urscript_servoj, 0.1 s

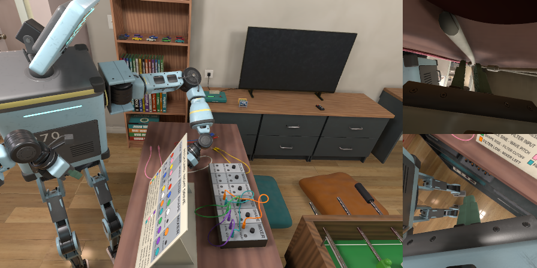R joints 99 31 -78 131 -86 69 -9, 288 9 186, -16 50 -85, 95 30 0, 0. L joints 90 95 -117 105 154 -60 53, 249 374 15, 0 -87 -49, 100 0 0, 18. Torso joints 469. Base. Camera 1005 -9 781, -68 48 -55, 54 84 7
servoj([1.7318, 0.5405, -1.3593, 2.2826, -1.5058, 1.2120, -0.1600]) # right
rq_move(255) # right
servoj([1.5627, 1.6555, -2.0448, 1.8395, 2.6944, -1.0399, 0.9245]) # left
rq_move(214) # left
set_torso([0.469])
set_base([0.000, 0.000, 0.0000])

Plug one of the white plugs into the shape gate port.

rq_move(254) # right
rq_move(255) # left
set_base([0.000, 0.000, -0.0002])
